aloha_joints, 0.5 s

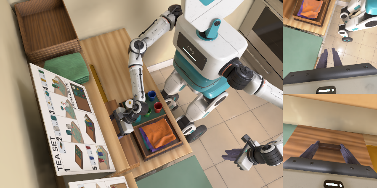R joints 89 -11 -106 53 49 -70 90, 687 51 128, 73 -15 -67, -21 -98 0, 90. L joints 102 118 -94 115 -71 93 104, 245 467 152, 10 -36 -93, -97 -26 0, 20. Torso joints 296. Base. Camera 765 457 1230, -29 -40 -87, -83 55 3
[1.775, 2.063, -1.645, 2.008, -1.241, 1.620, 1.814, 0.16, 1.549, -0.194, -1.852, 0.928, 0.853, -1.227, 1.578, 0.70, 0.296, 0.000, 0.000, 0.000]

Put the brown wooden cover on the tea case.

[1.776, 2.065, -1.646, 2.010, -1.242, 1.620, 1.813, 0.16, 1.591, -0.173, -1.820, 0.990, 0.865, -1.276, 1.576, 0.62, 0.296, 0.000, 0.000, 0.000]
